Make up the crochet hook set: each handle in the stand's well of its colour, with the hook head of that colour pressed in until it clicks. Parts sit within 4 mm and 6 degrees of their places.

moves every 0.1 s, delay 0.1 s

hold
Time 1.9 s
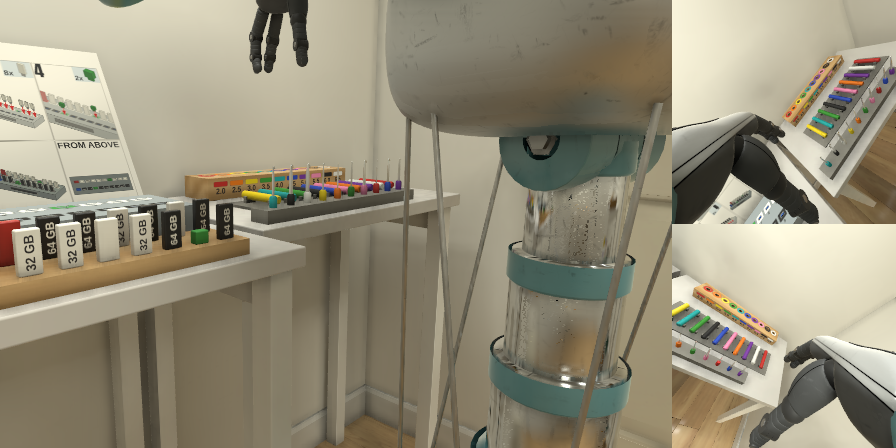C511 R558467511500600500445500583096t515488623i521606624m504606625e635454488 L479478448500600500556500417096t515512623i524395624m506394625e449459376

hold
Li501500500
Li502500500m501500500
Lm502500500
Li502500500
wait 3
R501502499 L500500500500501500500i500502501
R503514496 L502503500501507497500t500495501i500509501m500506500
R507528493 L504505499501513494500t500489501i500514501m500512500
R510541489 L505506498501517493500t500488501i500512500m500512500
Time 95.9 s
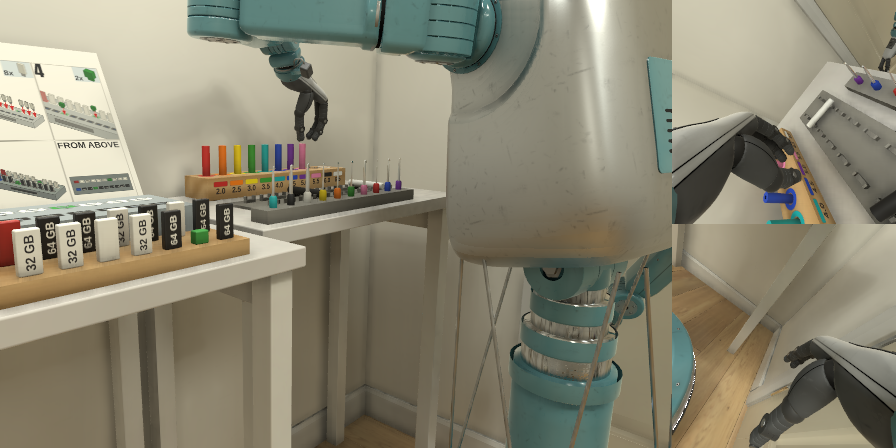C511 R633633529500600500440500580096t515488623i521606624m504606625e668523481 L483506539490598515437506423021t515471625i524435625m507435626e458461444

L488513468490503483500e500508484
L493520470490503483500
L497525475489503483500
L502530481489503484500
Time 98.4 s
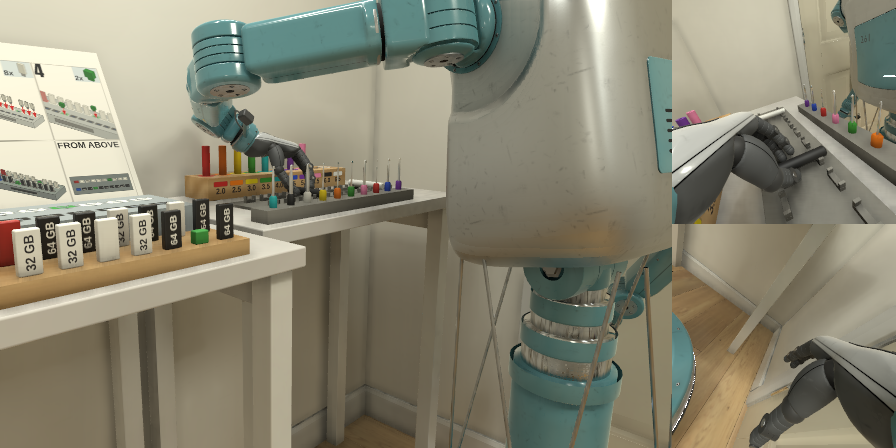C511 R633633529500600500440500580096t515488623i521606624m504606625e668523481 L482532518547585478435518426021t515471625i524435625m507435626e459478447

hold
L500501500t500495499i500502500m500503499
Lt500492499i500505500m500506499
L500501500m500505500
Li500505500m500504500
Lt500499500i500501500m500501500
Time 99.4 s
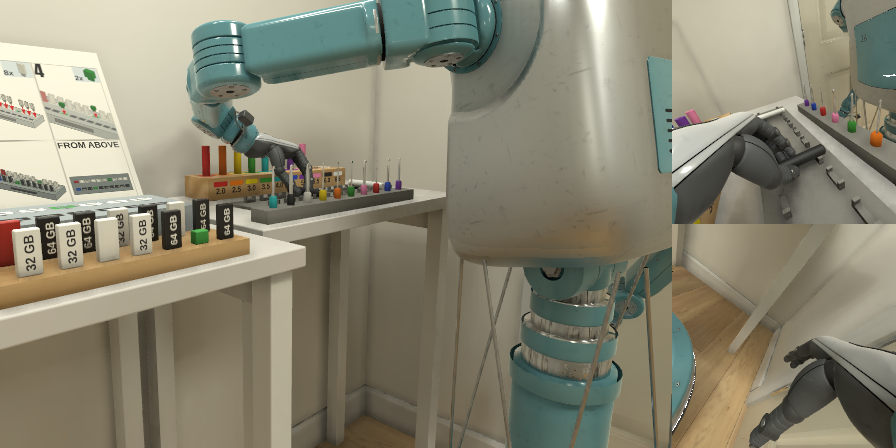C511 R633633529500600500440500580096t515488623i521606624m504606625e668523481 L482532518547585478435518426012t516466624i524439625m507439625e459478447

L502475499508497513500t501491497m500505498
L502462498510497516500
L503455499510497516500
L504452503510497516500e500474478
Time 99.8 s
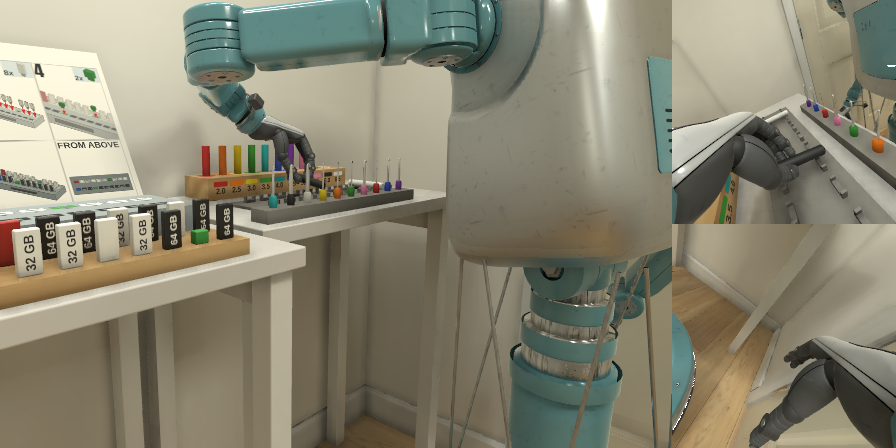C511 R633633529500600500440499580096t515488623i521606624m504606625e668523481 L482524518534593487434514426011t516465624i524440625m506439625e458472439

L507453508510497516500e500475488
L511460518510497516500e500479500
L514468528510497515500
L517477536510497515500
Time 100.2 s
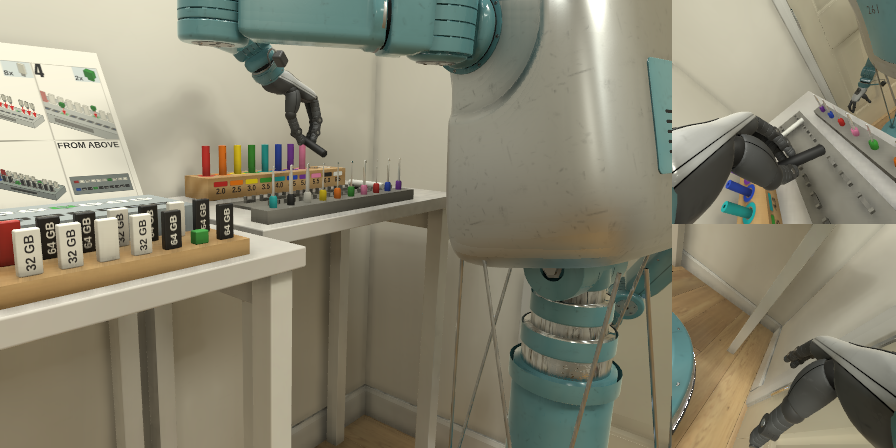C511 R633634529500600500440500580096t515488623i521606624m504606625e668523481 L484505522511599503435509425011t516465624i524440625m506439625e458463434

L519485540510497516500
L520490542510497516500
L520492543510497516500
L520493543510497517500e508482539
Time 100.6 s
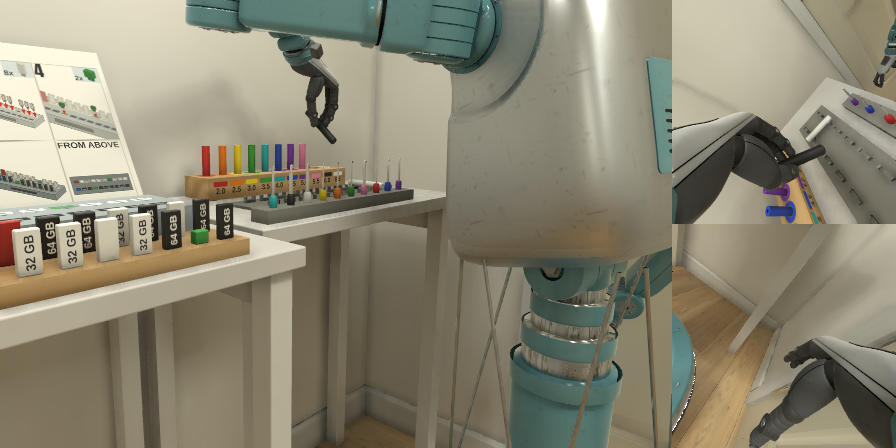C511 R633634529500600500440500580096t515488623i521606624m504606625e668523481 L491498539488598517437505423011t516465624i524440625m506439625e458457446

L519493543511497517500e511483540
L516495544511497516500e514487542
L510500545510497516500
L499507543510497517500
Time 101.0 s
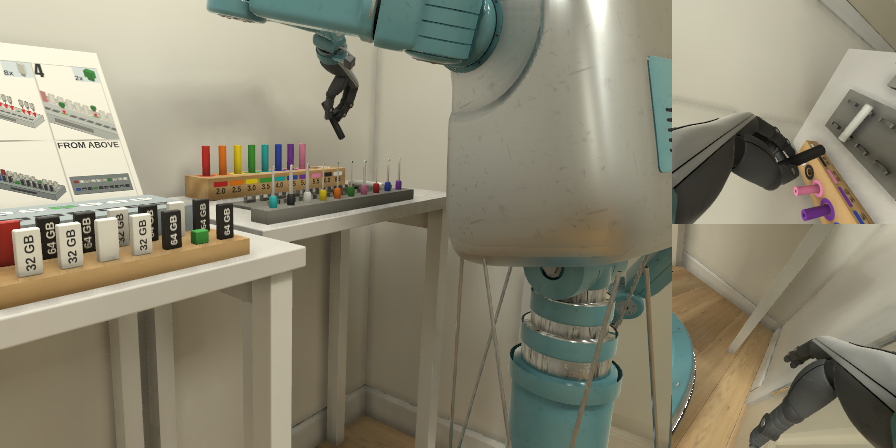C511 R633634529500600500440500580096t515488623i521606624m504606625e668523481 L498494557465589530439502421011t516465624i524440625m506439625e463450463

L488514539511497517500
L478523533511497517500
L474528527510496517500
L479529517510496517500
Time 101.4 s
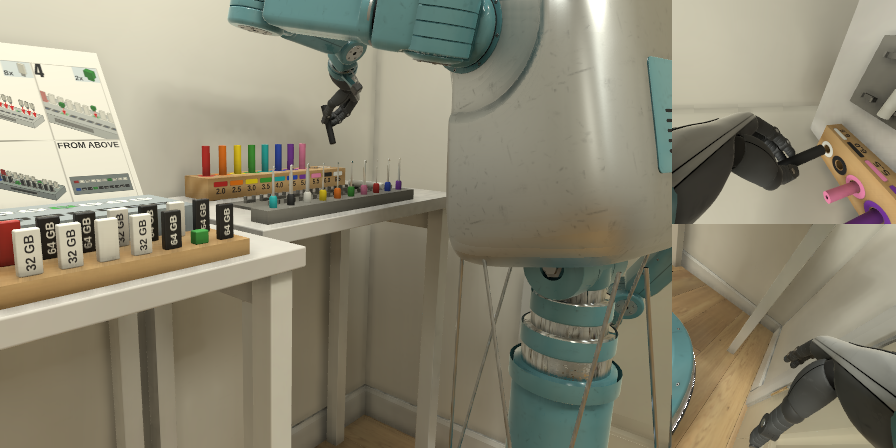C511 R633633529500600500440500580096t515488623i521606624m504606625e668523481 L494498574444573540442500418011t516465624i524440625m506439625e468454476

L488526509510497516500
L494519503506498510500
L497512501502499504500
L499506500
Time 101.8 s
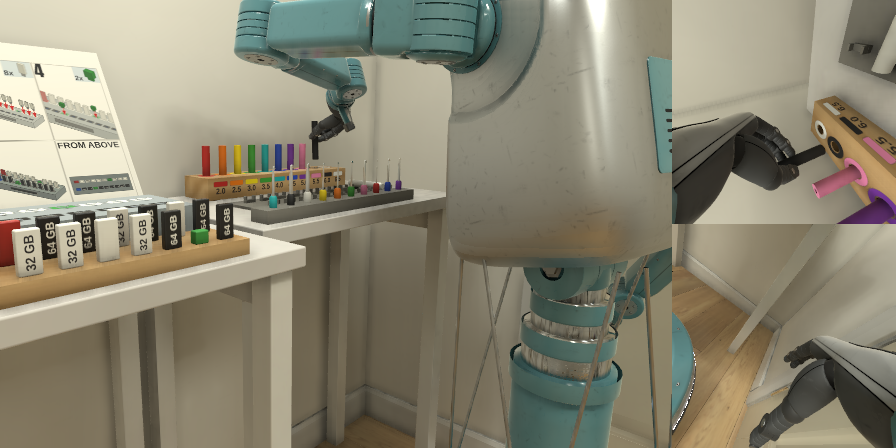C511 R633633529500600500440500580096t515488623i521606624m504606625e668523481 L488508580430555545446499416011t516465624i524440625m506439625e469464479

hold
hold
hold
hold
L499506499501500501500
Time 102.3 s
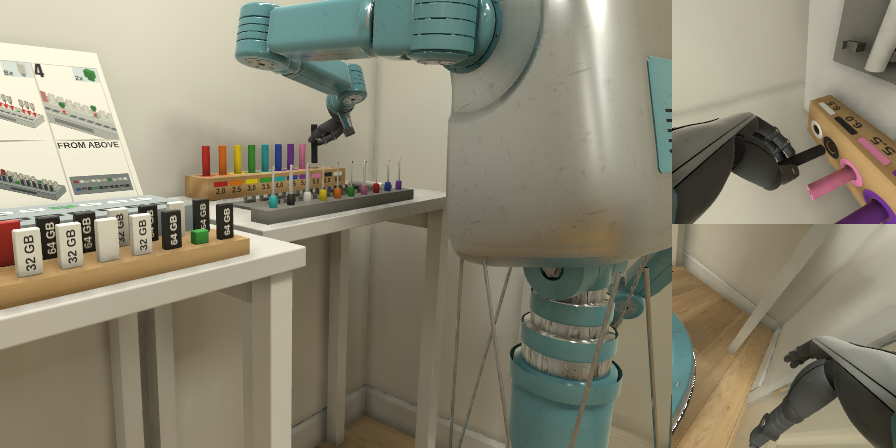C511 R633633529500600500440500580096t515488623i521606624m504606625e668523481 L487509580429554545446499416011t516465624i524440625m506439625e469465479

L500512499501500502500
L500513499501500502500e501506501
L500509500t500492498m500506498
L500505500
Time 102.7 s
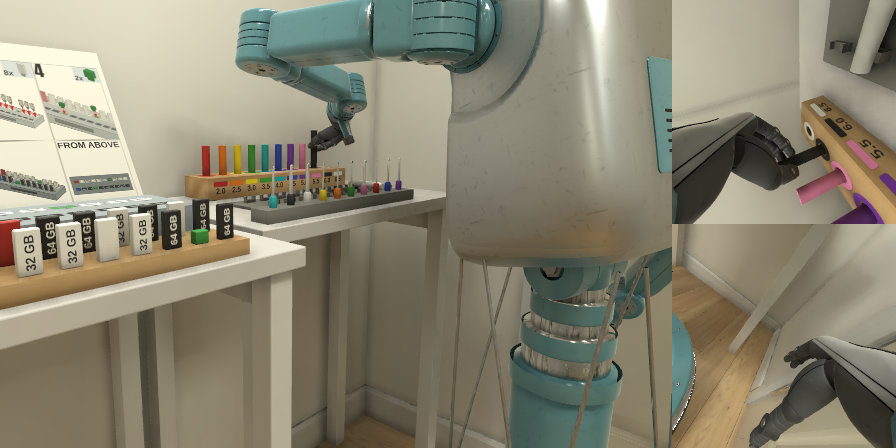C511 R633633529500600500440500580096t515488623i521606624m504606625e668523481 L487513579428552546446499416011t516465624i524440625m506439625e469468480

hold
hold
hold
L500506500
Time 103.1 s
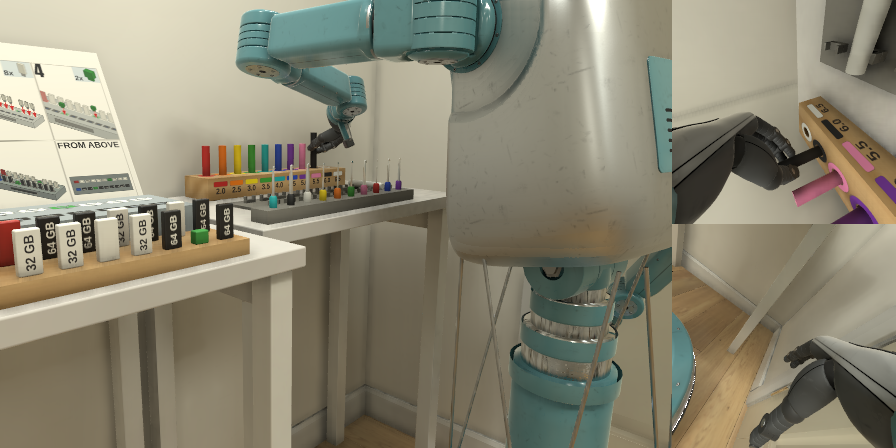C511 R633634529500600500440500580096t515488623i521606624m504606625e668523481 L487514579428552546446499416011t515466624i524440625m507440625e469468480

L500513500
L500516500
L500513500
L500509500
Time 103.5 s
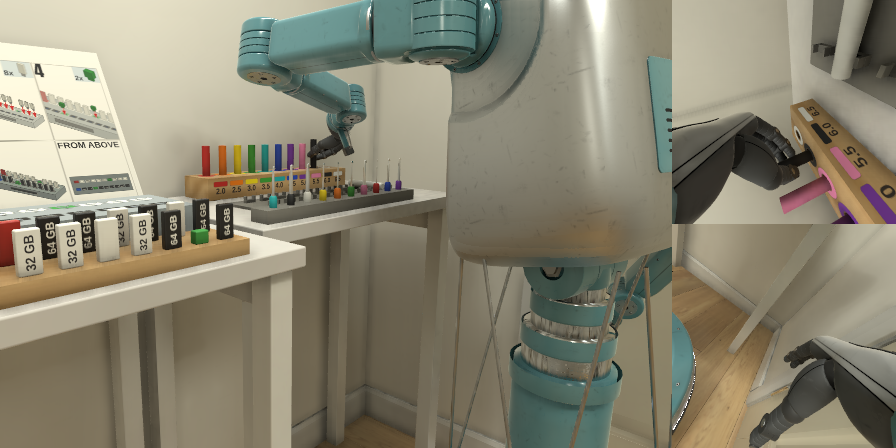C511 R633633529500600500440500580096t515488623i521606624m504606625e668523481 L487519579428552546446499416011t515466624i524440625m507440625e469471480

L500506500
hold
hold
Lt500493498i499502499m500503498
Lt500498500i500501500m500501500
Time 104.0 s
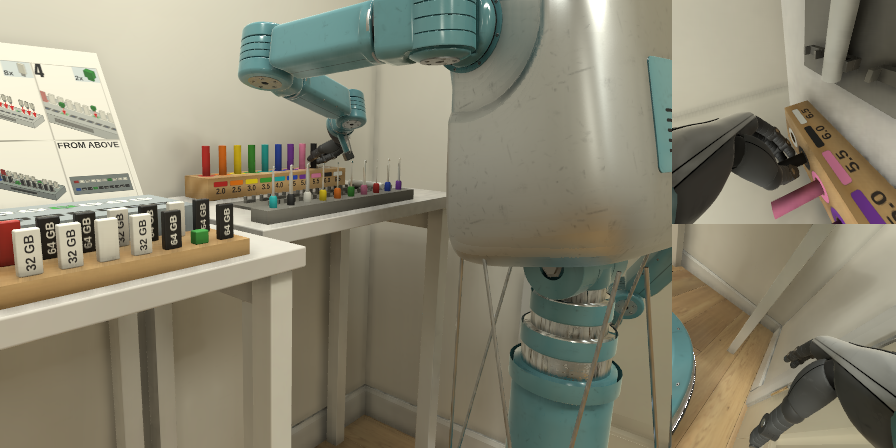C511 R633633529500600500440500580096t515488623i521606624m504606625e668523481 L487521580428552546446499416011t515466624i524440625m507440625e470473480

Lt500501500i500499500m500499500
Lt500501500i500499500m500499500
L499501500t500502500i500498500m500498500
Lt500502500i500497500m500498500
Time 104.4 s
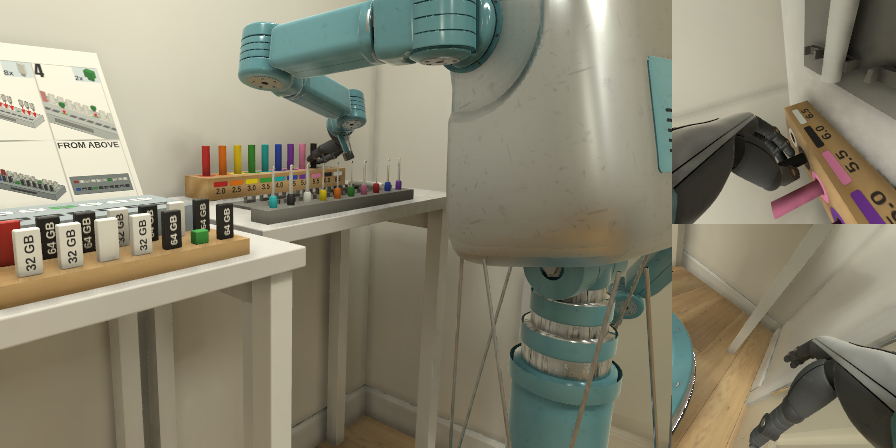C511 R633634529500600500440500580096t515488623i521606624m504606625e668523481 L487521579428552546446499416014t515468624i524439625m507439625e470473480

Lt500502500m500498500
Lt500502500m500498500
hold
hold
L501498499499500499500
